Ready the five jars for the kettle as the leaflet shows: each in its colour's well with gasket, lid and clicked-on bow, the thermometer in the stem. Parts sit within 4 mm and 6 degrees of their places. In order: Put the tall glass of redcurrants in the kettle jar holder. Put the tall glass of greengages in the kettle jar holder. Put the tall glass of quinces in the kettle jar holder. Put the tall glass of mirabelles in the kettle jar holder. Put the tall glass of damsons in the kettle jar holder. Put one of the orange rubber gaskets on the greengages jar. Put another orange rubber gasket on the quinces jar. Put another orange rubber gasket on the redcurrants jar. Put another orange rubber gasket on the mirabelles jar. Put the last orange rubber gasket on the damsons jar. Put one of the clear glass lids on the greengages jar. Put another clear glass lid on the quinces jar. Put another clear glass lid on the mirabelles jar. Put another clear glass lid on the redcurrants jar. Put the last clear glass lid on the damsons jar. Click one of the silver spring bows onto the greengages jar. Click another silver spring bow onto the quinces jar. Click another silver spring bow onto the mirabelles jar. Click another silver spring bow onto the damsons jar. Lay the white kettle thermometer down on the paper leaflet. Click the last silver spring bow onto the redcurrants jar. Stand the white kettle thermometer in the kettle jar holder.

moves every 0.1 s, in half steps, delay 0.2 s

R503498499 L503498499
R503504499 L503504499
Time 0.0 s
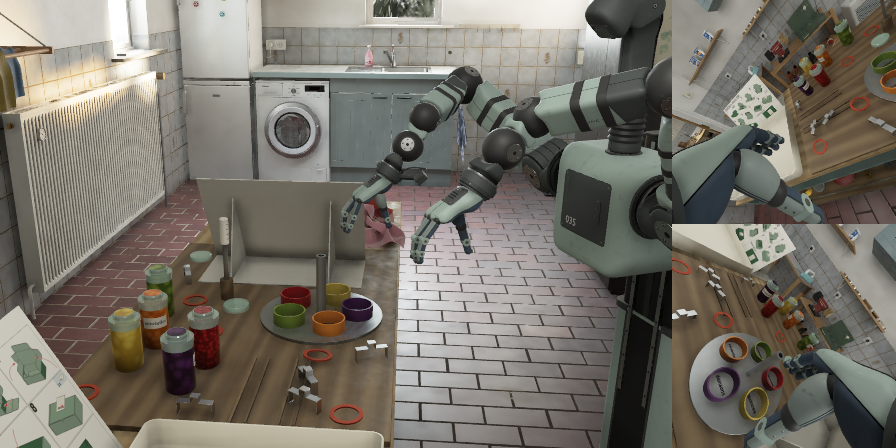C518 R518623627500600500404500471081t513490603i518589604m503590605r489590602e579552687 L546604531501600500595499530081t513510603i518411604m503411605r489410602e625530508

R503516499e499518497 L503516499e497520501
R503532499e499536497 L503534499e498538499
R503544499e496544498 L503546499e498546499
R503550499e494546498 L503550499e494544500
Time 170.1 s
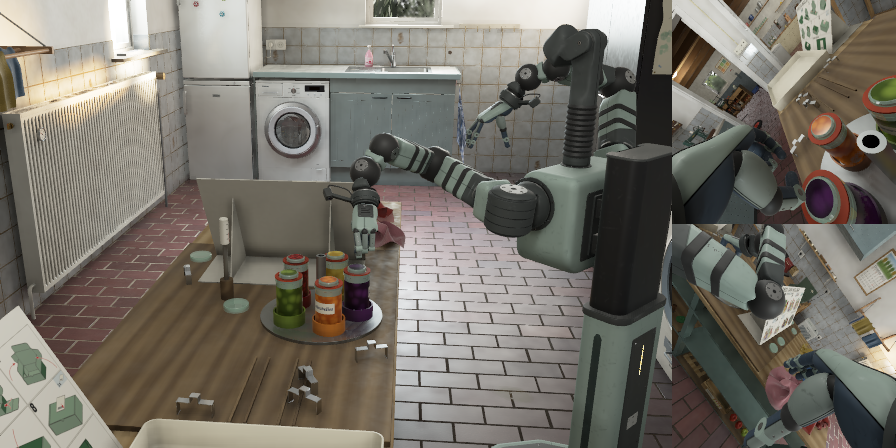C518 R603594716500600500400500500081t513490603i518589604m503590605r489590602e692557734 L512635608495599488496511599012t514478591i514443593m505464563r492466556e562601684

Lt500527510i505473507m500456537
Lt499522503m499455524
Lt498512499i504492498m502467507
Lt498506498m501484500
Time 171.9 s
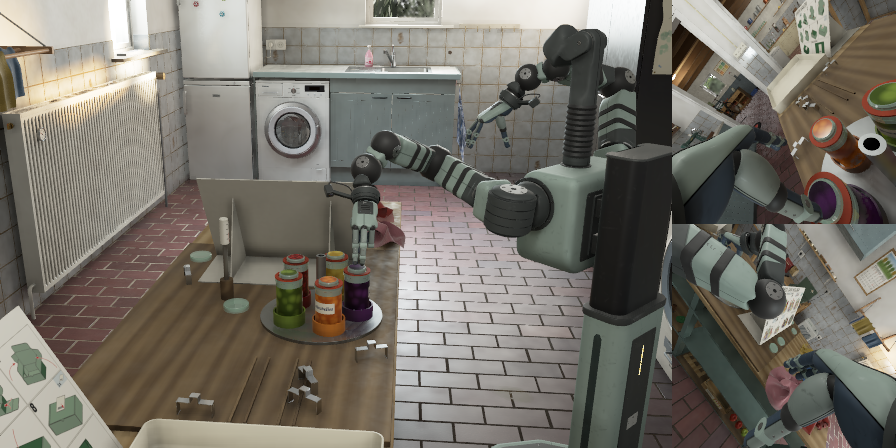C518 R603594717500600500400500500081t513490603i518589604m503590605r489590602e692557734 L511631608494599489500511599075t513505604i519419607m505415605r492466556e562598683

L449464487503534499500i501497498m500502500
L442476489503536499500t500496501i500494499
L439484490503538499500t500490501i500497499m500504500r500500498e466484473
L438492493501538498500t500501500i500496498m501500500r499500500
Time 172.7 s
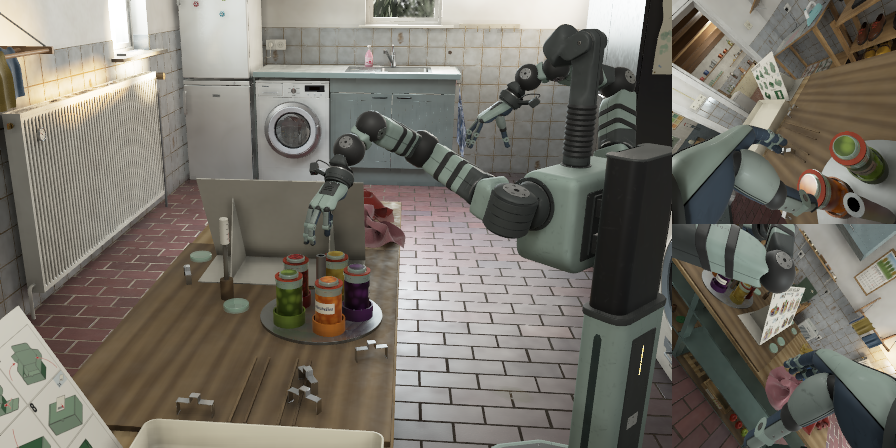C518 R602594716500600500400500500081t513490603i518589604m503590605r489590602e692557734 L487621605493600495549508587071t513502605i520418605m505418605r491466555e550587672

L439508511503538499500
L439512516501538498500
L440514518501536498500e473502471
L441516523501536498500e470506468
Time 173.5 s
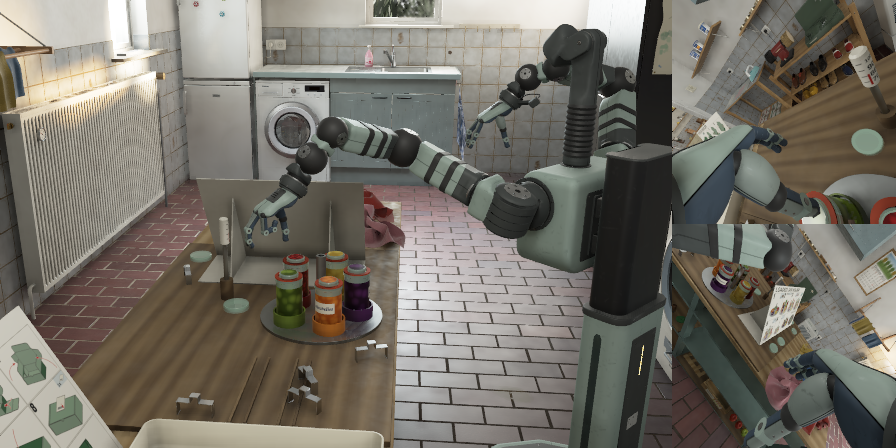C518 R602594716500600500400500500081t513490603i518589604m503590605r489590602e692557734 L459628613497600499588504547072t513503604i520418605m505418605r492466555e538585657

L449550539501536498500
L453566539501534498500
L460580538500530500500
L472584530500524500500e479554487
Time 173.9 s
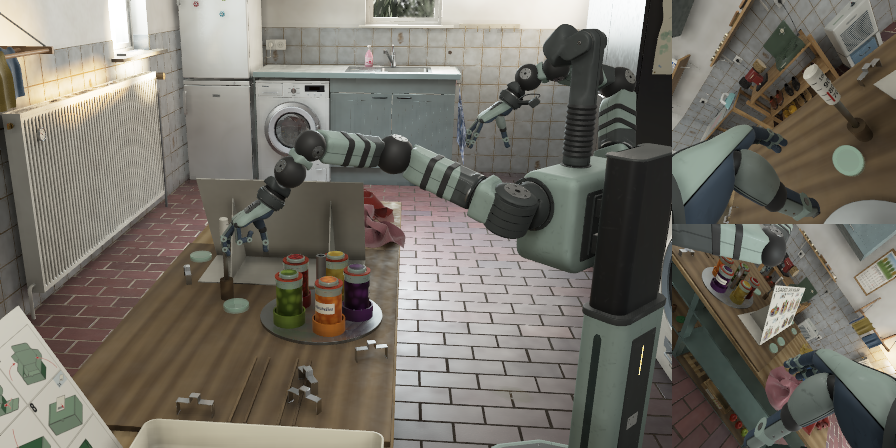C518 R602594716500600500400500500081t513490603i518589604m503590605r489590602e692557734 L447638621498600500598502521072t513503604i520418605m505418605r492466555e532590650

L485578520500516500500e483554493
L494562510500508500500
L500542504500504500500
L502526501
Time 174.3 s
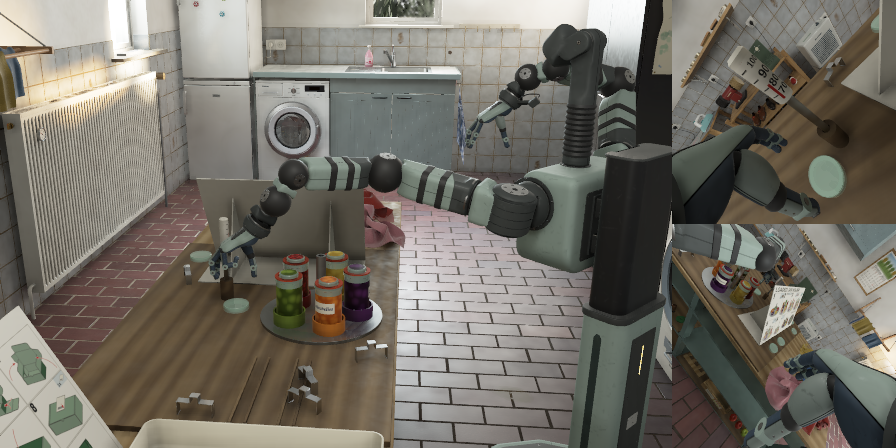C518 R602594716500600500400500500081t513490603i518589604m503590605r489590602e692557734 L441656627499600499600501505072t513503604i520418605m505418605r492466555e528600648

L503514499
L503506499
hold
hold
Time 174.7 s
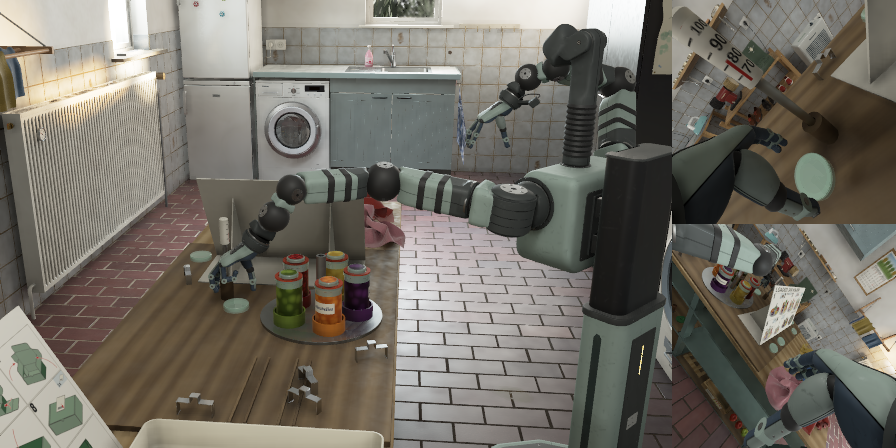C518 R602594716500600500400500500081t513490603i518589604m503590605r489590602e692557734 L441662627500600499600500504072t513503604i520418605m505418605r492466555e528603648

hold
hold
L504496502
L506496502
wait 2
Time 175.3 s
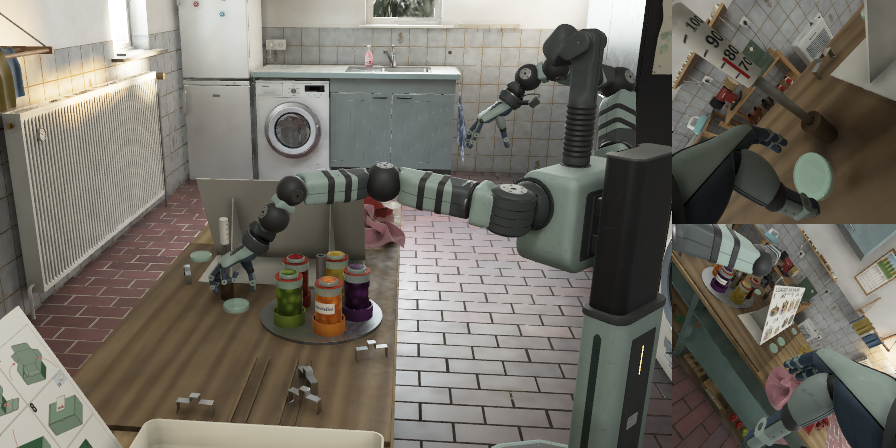C518 R602594716500600500400500500081t513490603i518589604m503590605r489590602e692557734 L441662627500600499600501504072t513503604i520418605m505418605r492466555e528603648

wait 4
L503508499
L503520499
L501528498
L503532499
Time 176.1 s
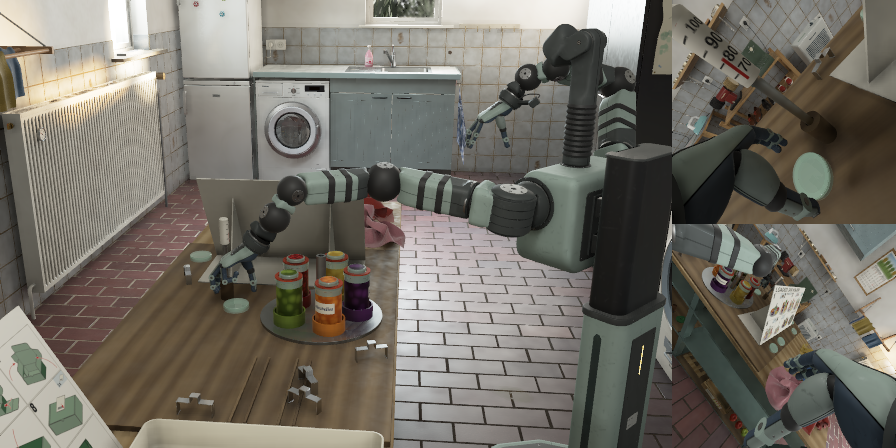C518 R602594716500600500400500500081t513490603i518589604m503590605r489590602e692557734 L441664627500600499600501504072t513503604i520418605m505418605r492466555e528604648

L503530499
L503522499
L503514499
L503508499
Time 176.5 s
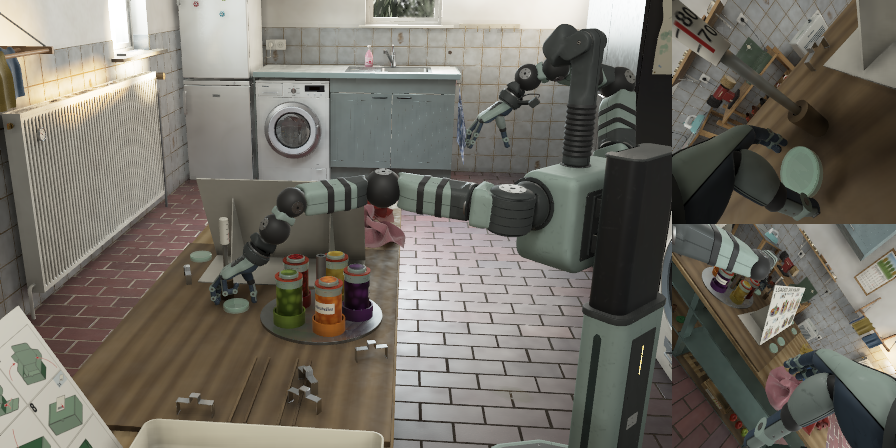C518 R602594716500600500400500500081t513490603i518589604m503590605r489590602e692557734 L441670627500600499600500504072t513503604i520418605m505418605r492466555e528608648

hold
hold
hold
hold
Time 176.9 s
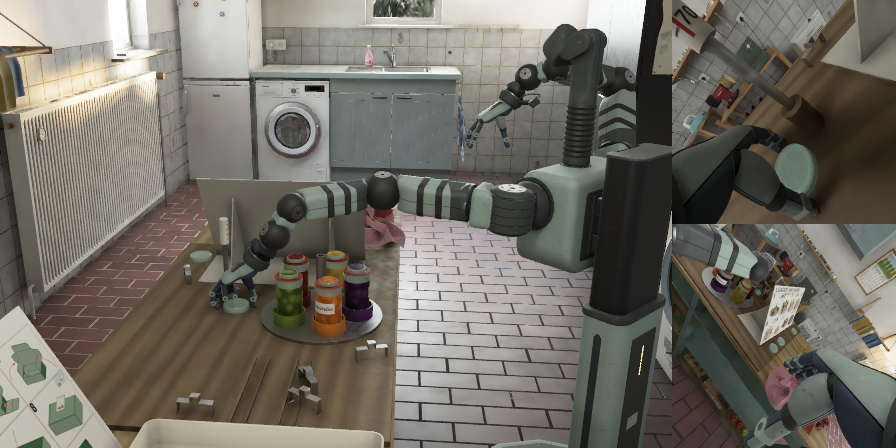C518 R602594716500600500400500500081t513490603i518589604m503590605r489590602e692557734 L441672627499600499600501504072t513503604i520419605m505418605r492466555e528609648

Lt500498500i500502500m500502500
Lt500494500i500505500m500506500
hold
Lt500495500i500505500m500506500
Lt500495500i500505500m500506500
Lt500495500i500505500
Lt500495500i500505500m500505501
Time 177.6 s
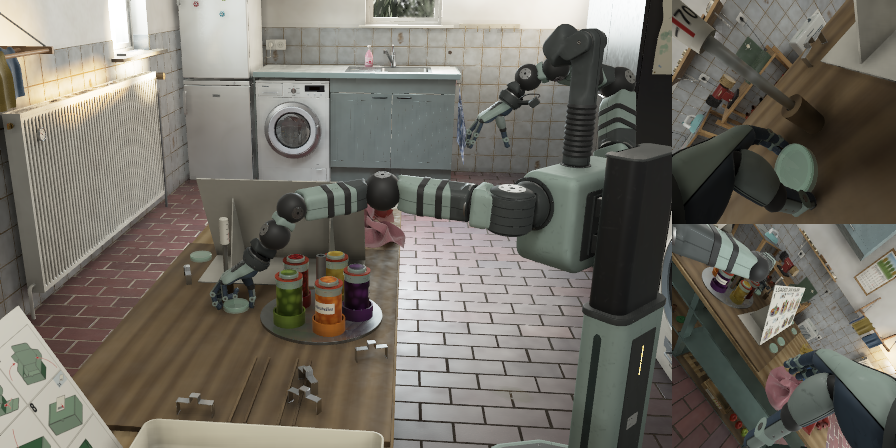C518 R602594716500600500400500500081t513490603i518589604m503590605r489590602e692557734 L441672627499600499600501504060t513497604i520425605m505424605r492466555e528609648

Lt500499500i500501500m500505500
Lt500497500m500501500
Lt500493500i500503500m500503500r500500499
Lt500487500i500505500m500504500r500500497
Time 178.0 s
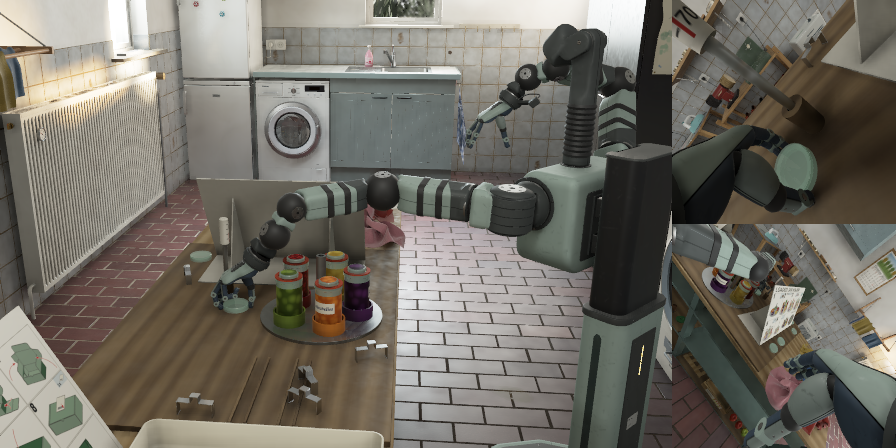C518 R602594716500600500400500500081t513490603i518589604m503590605r489590602e692557734 L441672627499600499600501504056t513496604i520427605m505427605r492466555e528609648

Lt501487500i500506500m500505500
Lt501487500i499507500m500506500
Lm500507499r500500498
Lr500500498
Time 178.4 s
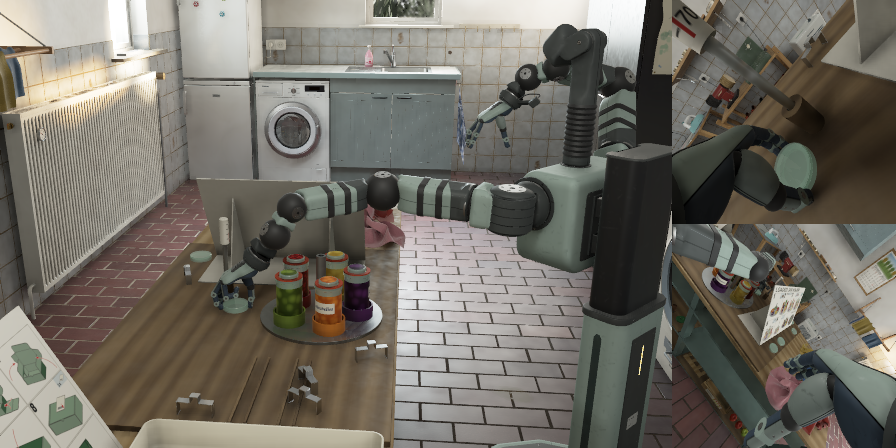C518 R602594716500600500400500500081t513490603i518589604m503590605r489590602e692557734 L441672627499600499600501504053t512493605i520427605m505427605r492466552e528609648

Lt501488499r500500498
hold
Lr500500498
L504488502
L504476500
L503454499r500499498
L506434496e501470498
